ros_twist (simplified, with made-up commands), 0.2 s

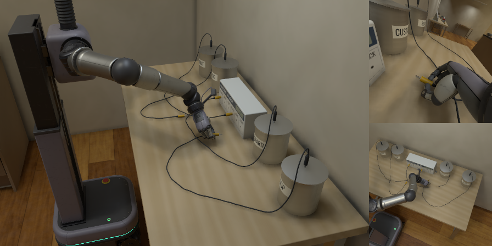R 535 -408 23, 49 -13 -86, -26 -97 0, 3, tips 14 27 90, 15 47 92, 6 37 57, -9 34 51. Base. Camera 185 -1408 795, 19 81 -56, 97 -24 -2

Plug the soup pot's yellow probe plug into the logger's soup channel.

twist: {linear: {x: -0.001, y: 0.000, z: 0.003}, angular: {x: 0.00, y: 0.00, z: 0.00}}
gripper: {position: 0.001}
thumb: {thumb_x: 0.000, thumb_y: 0.000, thumb_z: 0.000}
index: {index_x: 0.000, index_y: 0.005, index_z: 0.002}
middle: {middle_x: 0.000, middle_y: 0.000, middle_z: 0.000}
ring: {ring_x: 0.000, ring_y: 0.003, ring_z: -0.005}
cmd_vel: {linear: {x: 0.000, y: 0.000}, angular: {z: 0.00}}
